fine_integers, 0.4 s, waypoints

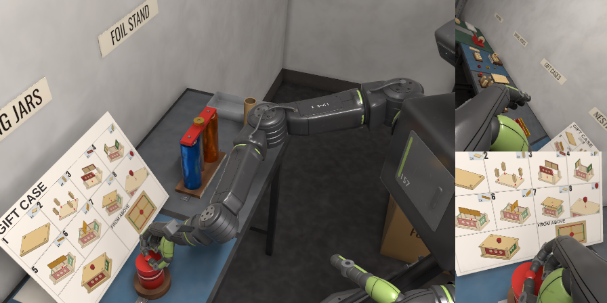R 675 -75 86, 54 22 -81, 40 -92 1, 3, tips 19 34 105, 19 58 106, 7 44 64, -10 43 57, -22 42 52. L 450 271 435, 60 -75 -26, -79 -61 -4, 96, tips 15 12 123, 21 -106 124, 4 -106 125, -13 -107 122, -28 -104 102. Base. Camera 625 552 942, -16 -74 -66, -98 22 0
67496,-7466,8622,-28248,-5887,-9109,259,1936,3364,10519,1884,5840,10621,675,4406,6387,-982,4254,5696,-2190,4164,5168,45011,27136,43508,19264,-9824,15029,9600,1501,1196,12310,2112,-10564,12424,398,-10617,12530,-1256,-10691,12154,-2815,-10436,10223,0,0,0

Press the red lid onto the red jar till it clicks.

67661,-7472,8908,-28296,-5801,-8840,435,1900,3112,10550,1853,6042,10658,675,4429,6456,-988,4257,5715,-2159,4165,5163,45348,27100,43404,19280,-9830,15012,9600,1500,1195,12310,2112,-10562,12425,398,-10616,12531,-1257,-10692,12153,-2815,-10435,10223,0,-23,-2
